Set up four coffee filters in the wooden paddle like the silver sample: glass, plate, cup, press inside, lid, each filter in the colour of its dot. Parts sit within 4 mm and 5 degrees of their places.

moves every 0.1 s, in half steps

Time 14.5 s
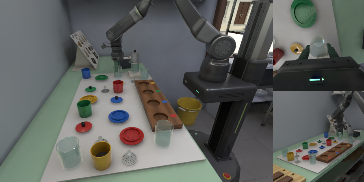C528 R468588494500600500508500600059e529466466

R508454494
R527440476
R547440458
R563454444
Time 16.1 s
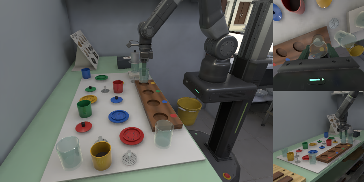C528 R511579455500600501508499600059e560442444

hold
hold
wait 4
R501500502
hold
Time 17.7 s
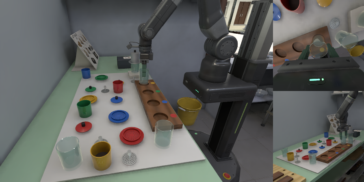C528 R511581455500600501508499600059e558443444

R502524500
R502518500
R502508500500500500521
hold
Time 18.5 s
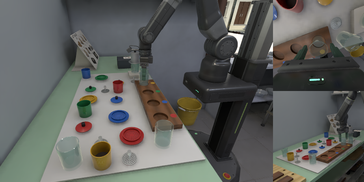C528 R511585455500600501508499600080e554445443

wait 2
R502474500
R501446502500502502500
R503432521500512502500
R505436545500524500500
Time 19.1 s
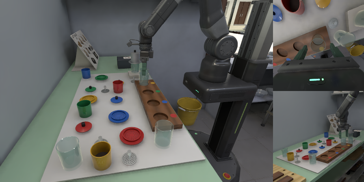C528 R511576456499600500512500599080e562440445

R503462561500532500500
R504490569500536500500
R505510571500538500500
R505516569500538500500
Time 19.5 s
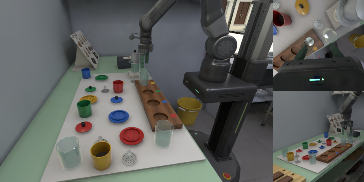C528 R512572471499600500537500593080e565439452

R503516561500534500500
R504516550500526500500
R504518534500518500500
R503518521502512500500
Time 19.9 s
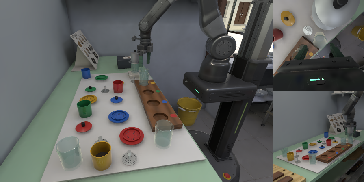C528 R513576482500600499555501583080e561441458

R502510509
hold
R500498498500500500500
hold
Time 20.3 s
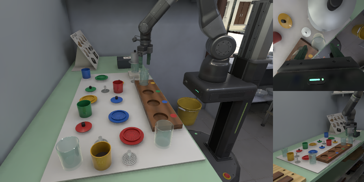C528 R513577483500600500557500582080e559442459

hold
hold
R502514500
R502532500
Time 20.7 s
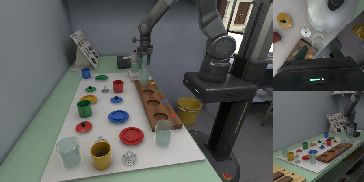C528 R513579483500600500557500582080e558443459

R500542498
R500542498
R502534499
R502524500
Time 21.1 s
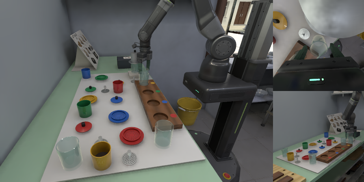C528 R513588483500600500557500582080e551447460

R502512500
hold
hold
R502498499500500500473
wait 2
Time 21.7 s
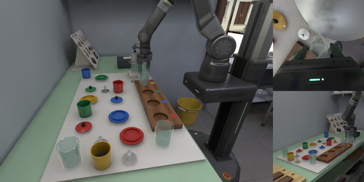C528 R513589483500600500557500582080e549448460

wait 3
R502500499500500500492
hold
hold
R502474500500500500490
R502444499
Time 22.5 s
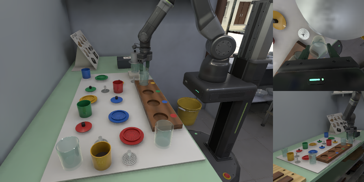C528 R513587483500600500557500582059e551447460

R501416494500498500500
R502402484500496500500
R503404462500490500500
R507418438500482500500
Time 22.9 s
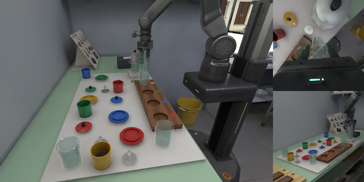C528 R513568479500600500554500584059e568438456

R507446415500476500500
R507472399500472500500
R509490391500472500500
R509500391500470500500
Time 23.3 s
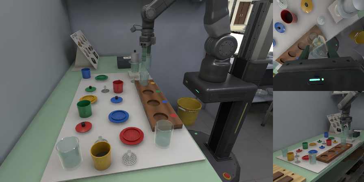C528 R514560459500600501537499593059e577435448

R509506391498470500500
R508514393498470500500
R506534402498474500500
R504554417498478500500
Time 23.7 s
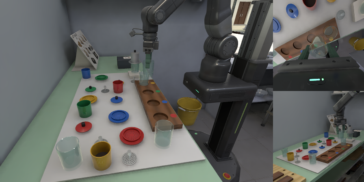C528 R516564436500600501516499599059e576435440

R504566443498484500500
R503566470
R503552488500496502500
R503534497
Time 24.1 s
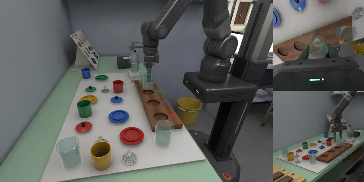C528 R516577428500600500509500600059e566440432

R502516499
hold
hold
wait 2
R500506502
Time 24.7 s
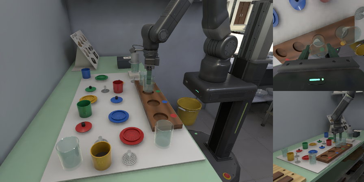C528 R516579428500600500508500600059e564441431

R500516502
R500524500
R502526500
R502518500
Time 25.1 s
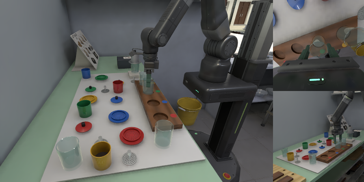C528 R516584428500600500508500600059e560444429

R501508502500500500520
hold
hold
R502500500
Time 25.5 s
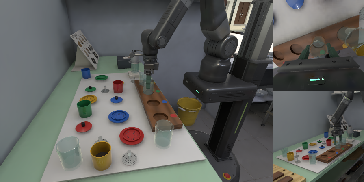C528 R516585428500600500508500600063e559444429

hold
hold
hold
hold
R502474500
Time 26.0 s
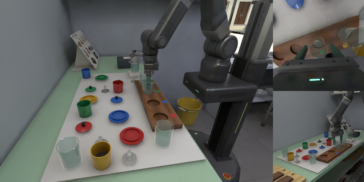C528 R516585428500600500508500600079e559445429

R500446498
R493422486500498500500
R482418467500494502500
R465438440500492502500
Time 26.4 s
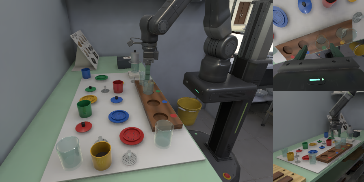C528 R513569423499600500506500600079e570439432

R450468420500488502500
R442492409499486504500
R443502407499486506500
R445506408499486504500
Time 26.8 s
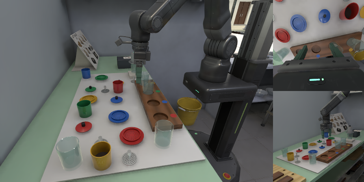C528 R501567403496600500496500600079e566442425

R443508405499486504500
R443508407499488506500
R445506408499488506500
R445506408499486506500
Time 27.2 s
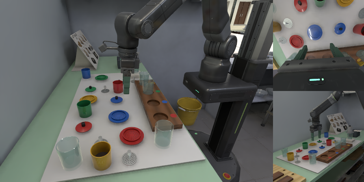C528 R488569383493600499486500599079e558450413

R445506408499486506500
R445506408499486506500
R445506408497486505500
R445506408497486505500
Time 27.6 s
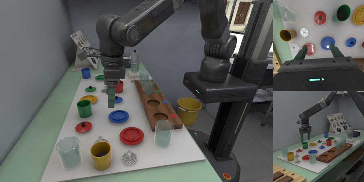C528 R476571362490599498476500597079e551460402

R445506408497486503500
R445506408497486503500
R444506410497488505500
R446506410499486506500
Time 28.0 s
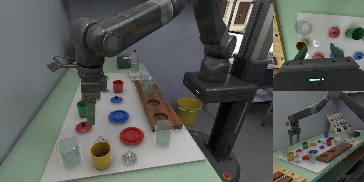C528 R463573342487599495466500594079e544475391

R447506413499486506500
R453510424497488505500
R464512439497492503500
R475512461497494503500
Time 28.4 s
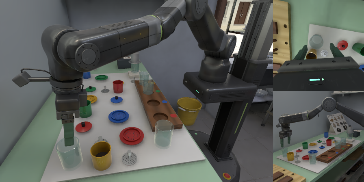C528 R454575326486599494459500591079e538494382

R485512478
R494506492
R500502498
hold
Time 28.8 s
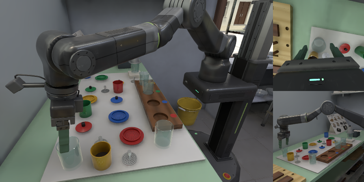C528 R453577324485599493458500591079e536499380

hold
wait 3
R501496504
hold
hold
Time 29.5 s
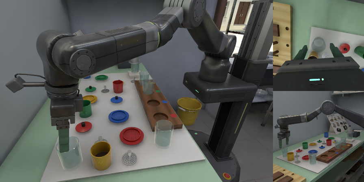C528 R452577324485599493458500591079e536499380

hold
R503514503500498500500
R505530505
R503542505
R501542502
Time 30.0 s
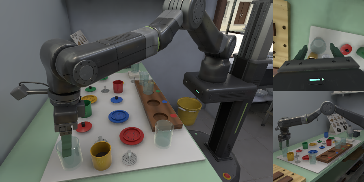C528 R453583325485599493457500590079e536500379

R501536502
R501524502
R501510502
hold
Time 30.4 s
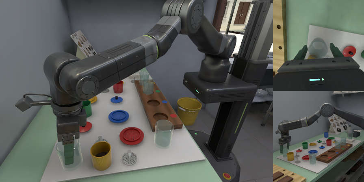C528 R453589325485599493457500590079e535503379

hold
R502496500500500500474
hold
hold
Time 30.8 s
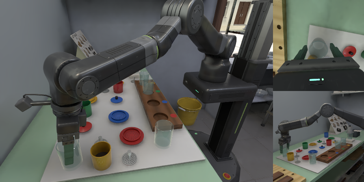C528 R453589325485599493457500590069e535503379

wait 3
R501498502500500500493
hold
hold
R501472502500500500490
R505442505
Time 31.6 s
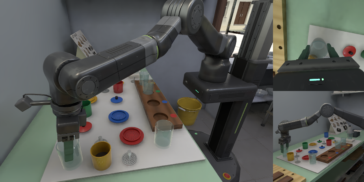C528 R453587325485599493457500590059e535503379

R516416512
R534412523
R558434539
R583468558
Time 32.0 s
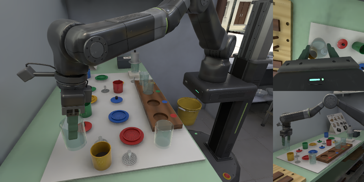C528 R459571329485599493457500590059e542485384

R593492564500500500500
R595502565
R595508565
R595508565
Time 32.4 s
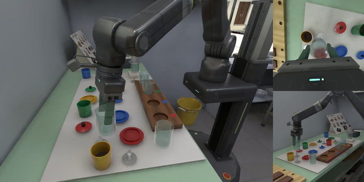C528 R480572343484598493457500590059e554465392

R595506567
R595506565
R595506565
R593508564
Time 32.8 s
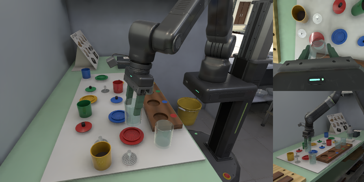C528 R500574356484598493457500590059e565453400

R593508564
R590508561
R579510555
R565514545
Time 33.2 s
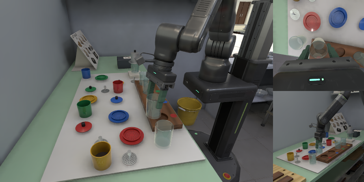C528 R519576369484598493457500590059e574445407

R544514531
R526514519
R512508509
R505502505
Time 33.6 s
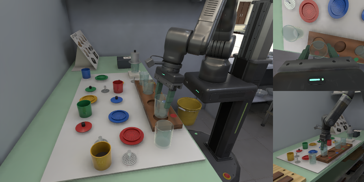C528 R525579373485599493457500590059e576444407

hold
hold
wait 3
R500500500
hold
